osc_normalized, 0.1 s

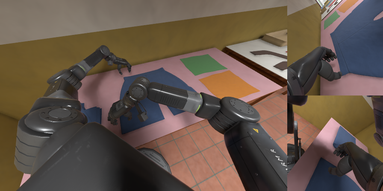R 172 238 952, 1 0 -100, -74 68 -1, 52, tips 15 14 124, 21 80 126, 4 81 125, -12 81 122, -28 83 110. L 526 508 902, 6 -4 -100, -82 57 -7, 52, tips 15 -13 124, 21 -80 126, 4 -81 125, -12 -81 122, -28 -83 109. Base. Head 32 52. Camera 65 44 1410, 51 32 -79, 52 -85 -1

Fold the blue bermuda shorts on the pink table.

[-0.003, 0.008, -0.074, -0.004, -0.008, 0.008, -0.07, 0.000, 0.000, 0.000, 0.000, 0.000, 0.000, 0.000, 0.000, 0.000, 0.000, 0.000, 0.000, 0.000, 0.000, 0.000, -0.001, -0.004, -0.038, 0.000, 0.000, 0.000, -0.09, 0.000, 0.000, 0.000, 0.000, 0.000, 0.000, 0.000, 0.000, 0.000, 0.000, 0.000, 0.000, 0.000, 0.000, 0.000, 0.000, 0.000, 0.000, 0.000, 0.000]
